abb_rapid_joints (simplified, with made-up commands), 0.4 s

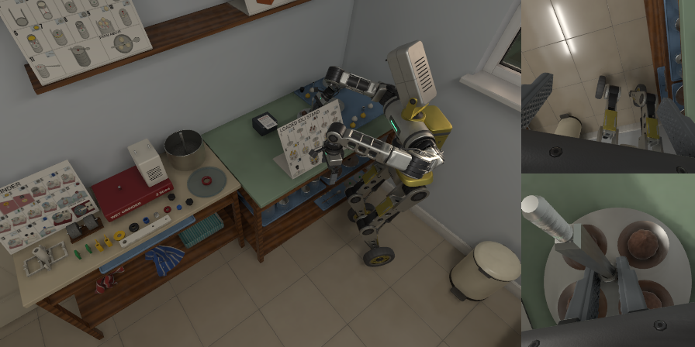R joints 108 19 126 108 -66 -73 36, 360 -505 865, 61 9 -79, 15 -99 0, 19. L joints 132 34 -118 74 -57 98 -146, 490 231 1166, 0 0 -100, 0 -100 0, 110. Torso joints 403. Base. Camera 839 1038 2154, -6 -64 -76, -99 12 -3
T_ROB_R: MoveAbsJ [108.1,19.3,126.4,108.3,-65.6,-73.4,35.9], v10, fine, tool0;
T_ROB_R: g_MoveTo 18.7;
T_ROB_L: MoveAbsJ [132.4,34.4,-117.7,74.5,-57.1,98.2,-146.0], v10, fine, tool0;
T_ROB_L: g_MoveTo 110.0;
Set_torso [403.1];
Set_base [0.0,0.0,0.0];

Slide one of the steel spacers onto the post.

T_ROB_R: MoveAbsJ [108.4,19.4,126.0,108.6,-65.9,-73.8,35.7], v10, fine, tool0;
T_ROB_R: g_MoveTo 30.7;
Set_base [-0.3,0.0,0.0];
